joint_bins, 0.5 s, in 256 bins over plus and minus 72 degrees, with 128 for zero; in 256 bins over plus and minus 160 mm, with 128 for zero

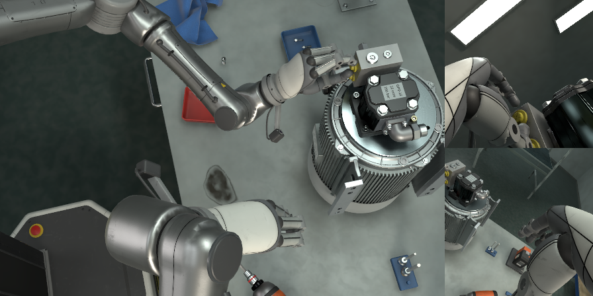R joints 87 68 -48 112 -102 95 -119, 556 -181 675, 0 0 -100, 100 0 0, 104, tips 9 -10 133, 25 112 135, 7 113 135, -11 113 131. L joints 54 32 -70 81 109 73 -59, 837 120 476, 100 -2 -1, -1 -2 -100, 15, tips 16 -29 123, 17 -73 124, 7 -47 80, -11 -43 71. Torso joints 884. Camera 519 -333 1492, 4 33 -94, 97 -22 -4

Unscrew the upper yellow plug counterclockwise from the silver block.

128 128 128 128 128 128 128 255 128 128 128 128 128 128 128 128 128 128 128 128 144 149 104 141 128 95 79 37 128 128 128 128 128 128 128 128 128 128 128 128 129
